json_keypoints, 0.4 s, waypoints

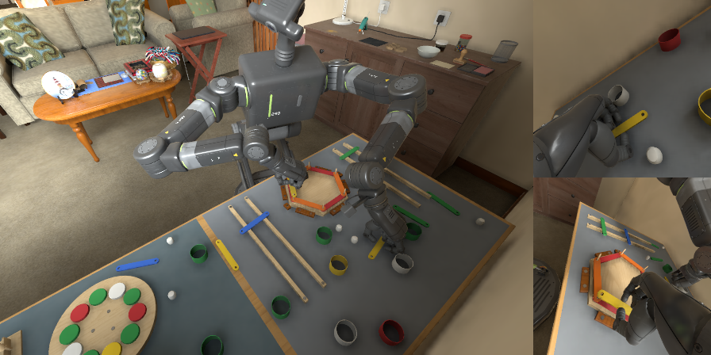R 421 -94 38, -4 1 -100, 23 97 0, 4, tips 18 33 106, 19 60 108, 6 44 64, -10 42 57, -22 41 52. L 682 65 -4, 0 0 -100, -87 -49 0, 12, tips 18 -28 106, 18 -65 107, 7 -44 74, -10 -40 66, -22 -40 59. Base. Camera 940 -333 637, -68 20 -70, 31 95 -3
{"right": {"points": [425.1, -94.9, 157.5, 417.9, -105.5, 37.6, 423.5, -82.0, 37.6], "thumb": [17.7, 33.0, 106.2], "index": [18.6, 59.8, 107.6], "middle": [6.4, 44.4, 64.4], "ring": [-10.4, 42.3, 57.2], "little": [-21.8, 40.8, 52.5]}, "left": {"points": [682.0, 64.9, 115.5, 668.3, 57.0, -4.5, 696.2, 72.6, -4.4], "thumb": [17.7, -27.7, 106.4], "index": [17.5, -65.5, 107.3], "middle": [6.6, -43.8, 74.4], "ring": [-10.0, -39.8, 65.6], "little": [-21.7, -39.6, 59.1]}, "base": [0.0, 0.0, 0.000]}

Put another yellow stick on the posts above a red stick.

{"right": {"points": [421.5, -93.9, 141.8, 417.4, -104.7, 21.8, 422.5, -83.4, 21.7], "thumb": [17.7, 34.0, 106.2], "index": [18.6, 58.8, 107.6], "middle": [6.4, 44.5, 65.1], "ring": [-10.6, 42.6, 57.1], "little": [-21.4, 40.8, 52.4]}, "left": {"points": [682.2, 64.4, 114.8, 671.8, 59.5, -5.2, 691.9, 70.5, -5.2], "thumb": [17.8, -33.3, 106.4], "index": [18.3, -57.5, 107.6], "middle": [6.6, -43.9, 73.7], "ring": [-10.0, -39.9, 65.7], "little": [-21.0, -39.6, 58.4]}, "base": [0.3, 0.0, -0.001]}
